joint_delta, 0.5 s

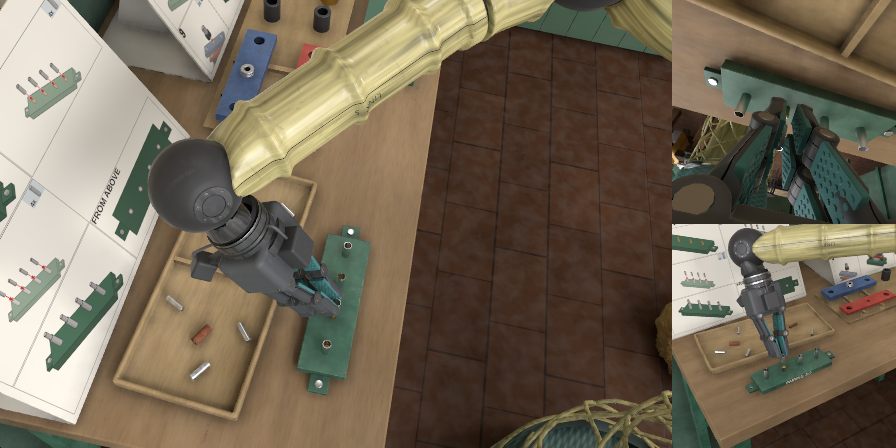R joints 100 6 75 77 128 101 48, 675 138 64, -51 -18 -84, 33 -94 0, 9. Torso joints 561. Camera 556 418 755, 19 -47 -86, -86 -50 9

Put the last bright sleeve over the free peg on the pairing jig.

R492500502500492498501491 T499
